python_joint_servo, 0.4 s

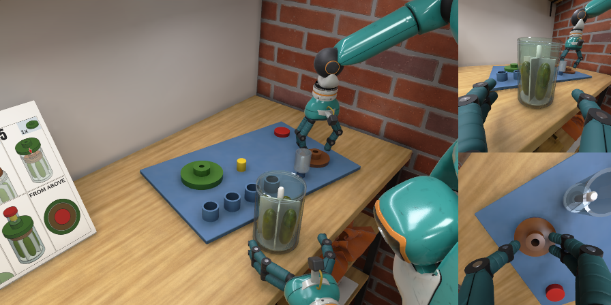R joints 52 105 -73 111 96 -59 -11, 317 -496 54, -1 0 -100, 87 49 0, 45, tips 0 -32 146, 12 30 147, -12 31 147. L joints 8 25 -51 117 25 -9 82, 318 -95 62, 51 -86 -3, -86 -51 1, 122, tips 0 70 145, 12 -69 147, -12 -69 147. Torso joints 487. Base. Camera 265 471 609, 25 -81 -53, -95 -31 2
right.servo_j([0.916, 1.830, -1.267, 1.931, 1.681, -1.035, -0.187])
right.gripper.move(0.045)
right.move_thumb(0.000, -0.032, 0.146)
right.move_index(0.012, 0.030, 0.147)
right.move_middle(-0.012, 0.031, 0.147)
left.servo_j([0.146, 0.434, -0.890, 2.035, 0.442, -0.154, 1.424])
left.gripper.move(0.122)
left.move_thumb(0.000, 0.070, 0.145)
left.move_index(0.012, -0.069, 0.147)
left.move_middle(-0.012, -0.069, 0.147)
torso.move(0.487)
base.move(0.000, 0.000, 0.000)

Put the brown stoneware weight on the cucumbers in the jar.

right.servo_j([0.898, 1.811, -1.277, 1.922, 1.660, -1.010, -0.179])
